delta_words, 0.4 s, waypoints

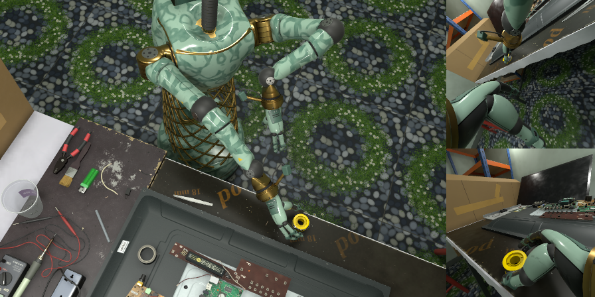R 270 1225 370, 80 58 -13, -13 -3 -99, 56, tips 13 5 104, 18 74 106, 3 74 105. L 202 1232 644, 0 100 0, -39 0 92, 81, tips 13 10 103, 18 -89 104, 3 -89 105. Camera 1244, 4 90 44, 100 -5 0

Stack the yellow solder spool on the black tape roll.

R down 1 away 1 tipaway 0 close 8t500505500i500496500m500495500 L right 0
